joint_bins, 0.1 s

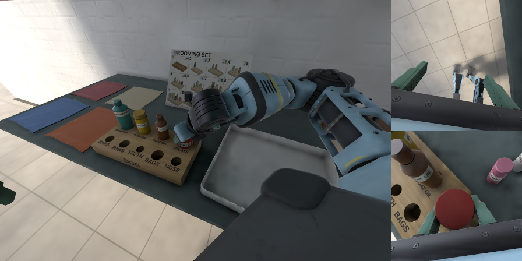R joints 130 56 -94 131 -120 79 -104, 518 -213 73, 56 3 -83, 5 -100 -1, 56. L joints 152 46 -97 109 -68 96 -117, 472 214 180, 0 0 -100, 0 -100 0, 110. Torso joints 295. Base. Head -35 41. Camera 216 -49 403, 61 -44 -66, -58 -81 0

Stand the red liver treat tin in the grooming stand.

128 128 128 128 127 128 128 166 128 128 128 128 128 128 128 255 128 128 128 128 128 128
